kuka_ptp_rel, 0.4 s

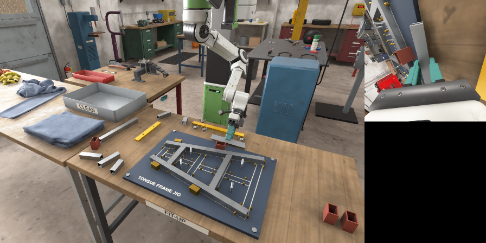R joints -154 64 142 127 136 28 102, 502 273 39, 71 -1 -71, -71 1 -71, 25. Torso joints 540. Base. Camera 1398 492 658, -76 -42 -50, -47 88 -1

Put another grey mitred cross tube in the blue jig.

PTP_REL {A1 1.56, A2 1.60, A3 3.43, A4 -4.18, A5 -5.82, A6 -13.75, A7 6.02}
GRIP(0.0)
